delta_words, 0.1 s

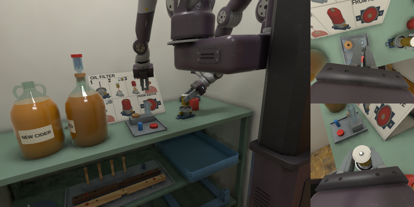R 153 249 930, -79 60 -9, -10 0 99, 45. L -62 160 859, -1 91 42, 100 0 3, 12. Base. Camera 361, -2 28 96, 100 6 0

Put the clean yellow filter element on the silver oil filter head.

R right 1 down 17 near 1 tipaway 0 close 6 L right 0 close 4 B500500500
